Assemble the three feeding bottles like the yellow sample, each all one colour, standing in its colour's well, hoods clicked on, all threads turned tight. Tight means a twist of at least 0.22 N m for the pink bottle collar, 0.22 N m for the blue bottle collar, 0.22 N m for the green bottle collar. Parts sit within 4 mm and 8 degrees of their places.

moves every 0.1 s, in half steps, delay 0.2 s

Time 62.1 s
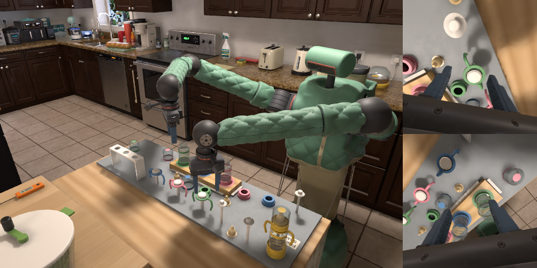C526 R463635509501600500472500596065e483588635 L498656452500600500402500483062e627587454

R402524523499506503500e489526481 L428498563
R401522521499506503500e489526477 L432496562
R406522521501506502500e490526469 L444496554
R409522519501506502500e490526465 L454496542
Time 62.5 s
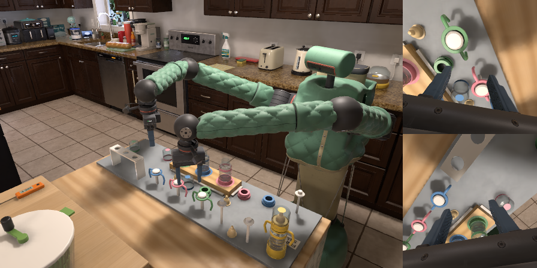C526 R441641514501600500477500597065e481593635 L482656465500600501402500483062e612590465

R422520518499506503500e490524465 L471496527
R435516513 L485496516
R460510508
R480506505501502502500
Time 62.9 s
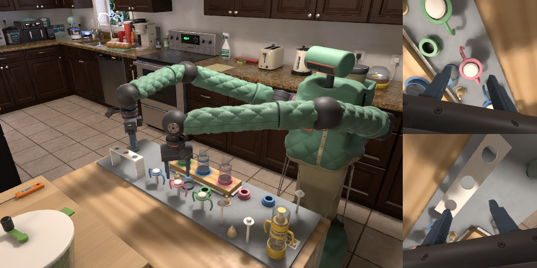C526 R422646518500600500482500598065e480596632 L473656473500600501402500483062e602593475

hold
hold
L503496501
hold
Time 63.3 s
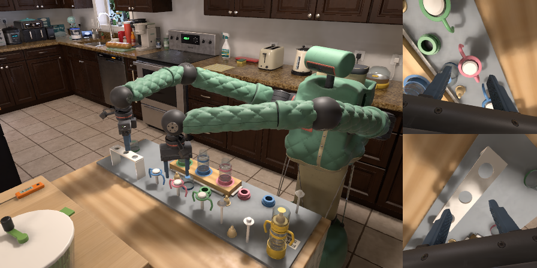C526 R418648519500600500482500598065e479598631 L472656473500600500402500483062e601593475

L503498501
L504508500
L504520500
L504528498
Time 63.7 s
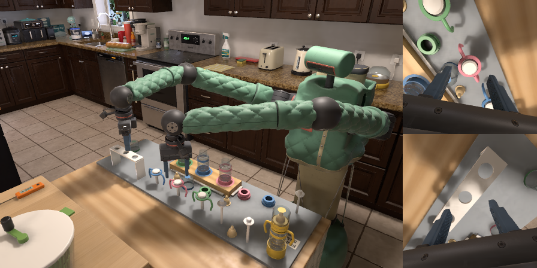C526 R418648519500600500482500598065e479598631 L472656473499600500402500483062e601594476

L504530498
L504526500
L504518503
hold
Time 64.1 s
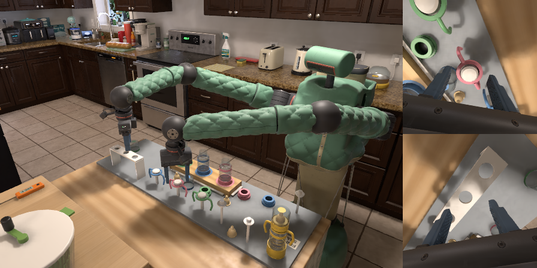C526 R418648519500600500482500598065e479598631 L472662473500600500402500483062e601596474

L504500500
L504496500500500500480
hold
hold
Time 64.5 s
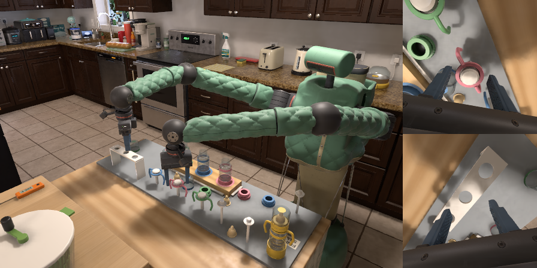C526 R418648519500600500482500598065e479598631 L472664473500600500402500483062e601597474

hold
L504494500
L504484500
L504470500
L511448504
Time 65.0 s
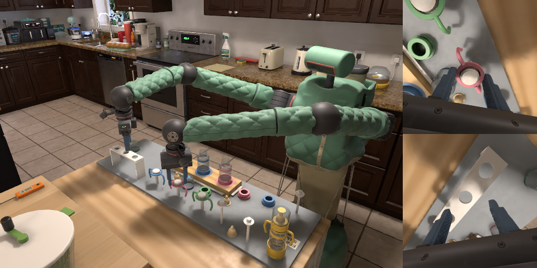C526 R418648519500600500482500598065e479598631 L472664473500600500402500483046e601597474

L520430506
L534418506e506472508
L545414510e517462503
L558418514e530460492
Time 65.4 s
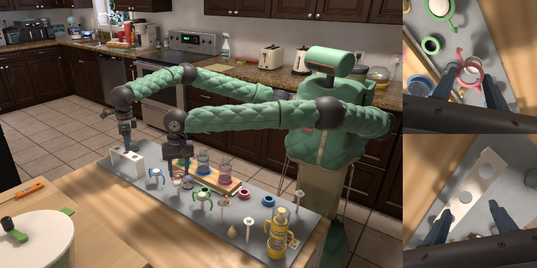C526 R418648519500600500482500598065e479598631 L475653474500600500402500483046e603592474

L570428517e541462483
L583438520502502499500e552462475
L591448523
L594462524
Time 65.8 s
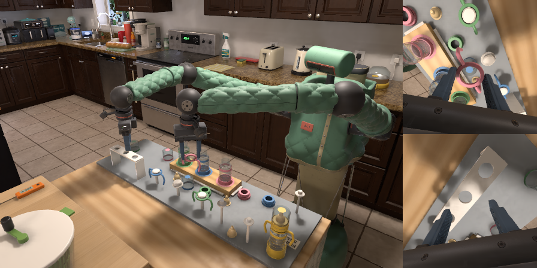C526 R418648519500600500482500598065e479598631 L487637477499600500401499483046e614579470

L596478525
L591502523e554484470
L579524522500502500500
L556542515
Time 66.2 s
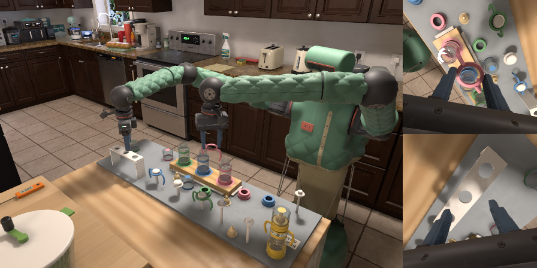C526 R418648519500600500482500598065e479598631 L507630482499600500401499484046e632569463

L537546509
L522538505501500497500
L512524503
L508512503
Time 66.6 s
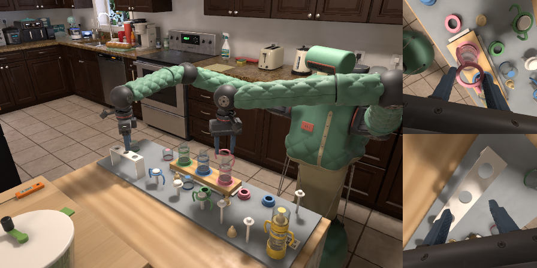C526 R418648519500600500482500598065e479598631 L517639485499600500401499484046e641567457

hold
L504498500
hold
hold
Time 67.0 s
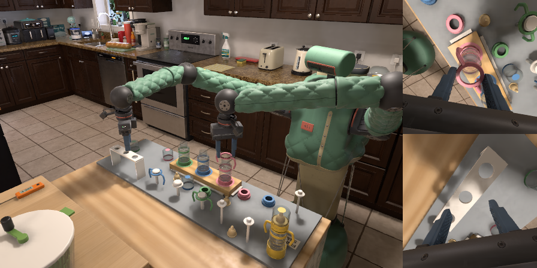C526 R418648519500600500482500598065e479598631 L518642485500600500401500484046e642568456

hold
L503502501
L503508501
L503514501
L503518501e482518500
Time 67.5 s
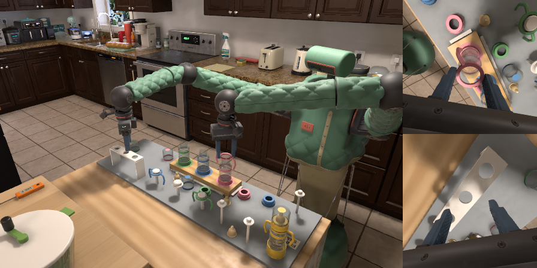C526 R418648519500600500482500598065e479598631 L518643485500600500401500484046e641569456

L503520501e482518500
L503518501e481518498
L504518500
L504516498
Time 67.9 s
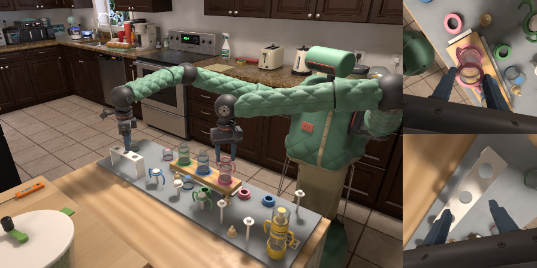C526 R418648519500600500482500598065e479598631 L518647485500600500401500484046e641570456

L504512498
L502506499
hold
hold
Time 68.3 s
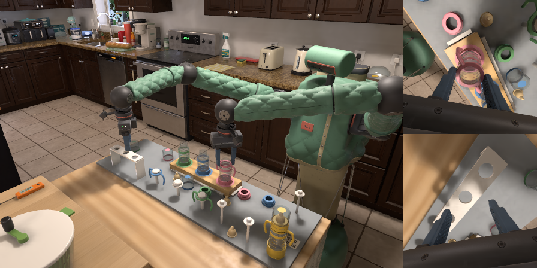C526 R418648519500600500482500598065e479598631 L518651485500600500401500484046e640571455

L503498501501500502513
hold
hold
hold
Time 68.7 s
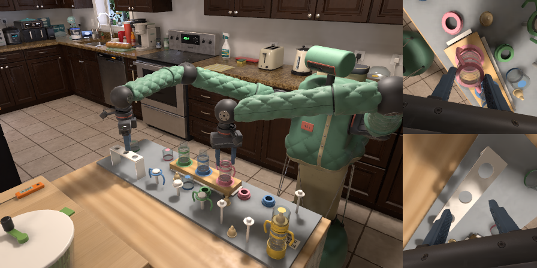C526 R418648519500600500482500598065e479598631 L518651485500600501401500484058e640572455

L504494500
L504482500
L501468497
L494448487
L483438475500500500504e478500515
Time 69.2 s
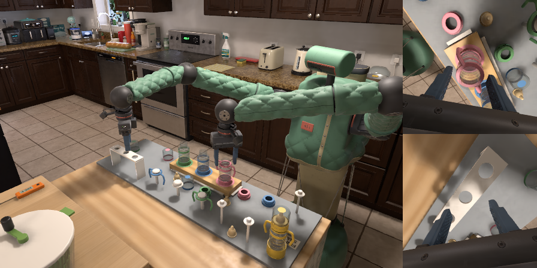C526 R418648519500600500482500598065e479598631 L518650485499600501401500484059e641571454

L470450457
L459476442
R502496499 L451510430500498500500
L449534427e438554505
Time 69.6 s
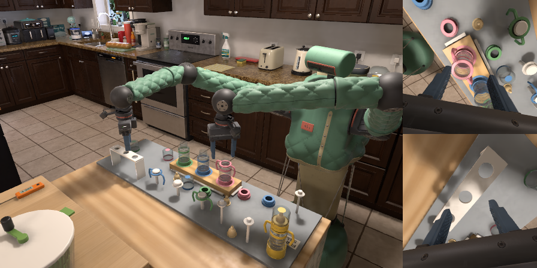C526 R418648519500600500482500598065e479598631 L514640480499600501401500484063e640569457

L450548429498498501500
L453550434
L462548445
L472542456
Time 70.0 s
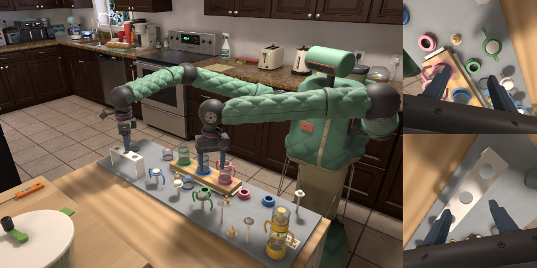C526 R417648519500600500482500598065e479598631 L503645464500600501401500483063e631578457

L483528473
L493514486
L499504494
hold
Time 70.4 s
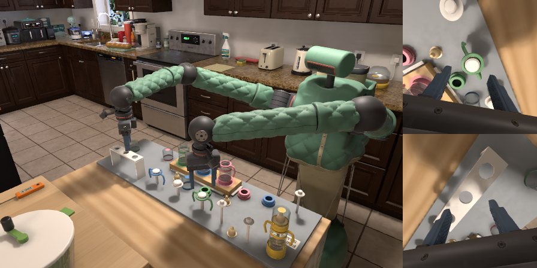C526 R418648519500600500482500598065e479598631 L496655455500600501401500483063e624587456

hold
hold
L503508501
L504520500
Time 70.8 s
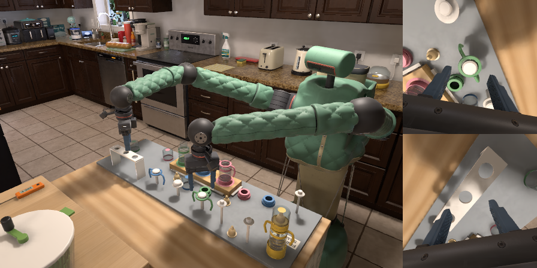C526 R418648519500600500482500598065e479598631 L495656454499600500401500483063e623588456

L504528498
L504530498
L503524501
L503516501
